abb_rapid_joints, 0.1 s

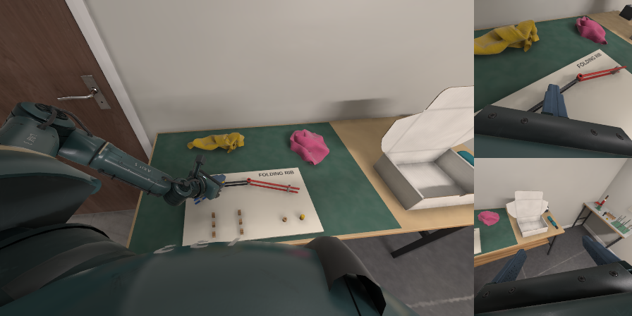R joints 153 11 71 112 85 101 -150, 214 -577 568, 87 -11 -48, 12 -89 43, 110. L joints 65 59 -123 110 -30 -44 -63, 449 249 67, 79 -20 -58, -25 -97 -1, 0. Torso joints 488. Base. Head 24 48. Camera 101 32 634, 61 27 -75, 41 -91 0
T_ROB_R: MoveAbsJ [153.5,11.0,71.3,112.0,84.5,100.8,-149.6], vmax, fine, tool0;
T_ROB_R: g_MoveTo 110.0;
T_ROB_L: MoveAbsJ [65.2,59.3,-123.3,110.1,-29.8,-43.9,-63.2], vmax, fine, tool0;
T_ROB_L: g_MoveTo 0.0;
Set_torso [488.0];
Set_base [0.0,0.0,0.0];
Set_head [24.1,48.3];

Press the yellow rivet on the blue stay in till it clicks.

T_ROB_L: MoveAbsJ [63.9,58.6,-123.0,108.9,-30.9,-44.0,-62.1], vmax, fine, tool0;
T_ROB_L: g_MoveTo 0.3;
